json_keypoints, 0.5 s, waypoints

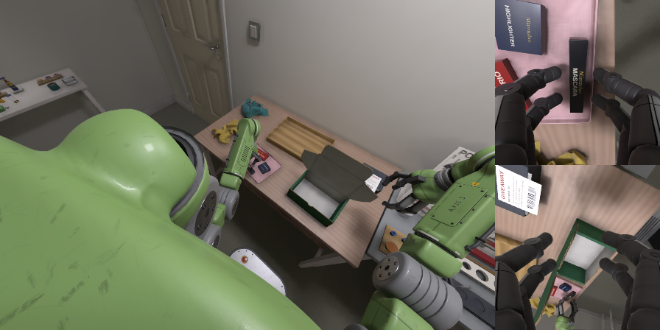R 584 -168 239, 6 21 -97, -91 -38 -14, 56, tips 18 -36 147, 18 36 146, -18 36 146, -18 -36 146. L 458 377 45, 0 3 -100, -98 21 1, 36, tips 18 25 147, 18 -27 147, -18 -27 147, -18 27 147. Base. Camera 88 48 763, 42 37 -83, 66 -75 0
{"right": {"points": [576.1, -193.5, 356.2, 618.4, -153.3, 244.7, 548.8, -182.2, 233.9], "thumb": [18.4, -36.2, 146.7], "index": [18.4, 35.9, 146.4], "middle": [-18.4, 35.9, 146.4], "ring": [-18.4, -35.8, 146.4]}, "left": {"points": [458.1, 372.8, 164.9, 430.8, 382.4, 45.1, 485.4, 370.6, 44.8], "thumb": [18.4, 25.2, 146.7], "index": [18.4, -26.7, 146.6], "middle": [-18.4, -26.7, 146.6], "ring": [-18.4, 26.7, 146.6]}, "base": [0.0, 0.0, 0.000]}

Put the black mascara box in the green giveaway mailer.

{"right": {"points": [575.6, -193.7, 356.4, 617.9, -153.5, 244.9, 548.2, -182.4, 234.0], "thumb": [18.4, -36.1, 147.3], "index": [18.4, 36.2, 146.4], "middle": [-18.4, 36.2, 146.4], "ring": [-18.4, -36.2, 146.4]}, "left": {"points": [457.0, 372.2, 149.1, 432.1, 381.6, 29.2, 482.8, 370.6, 29.1], "thumb": [18.4, 23.1, 146.7], "index": [18.4, -23.0, 146.6], "middle": [-18.4, -23.0, 146.6], "ring": [-18.4, 23.0, 146.6]}, "base": [0.0, -0.1, 0.000]}
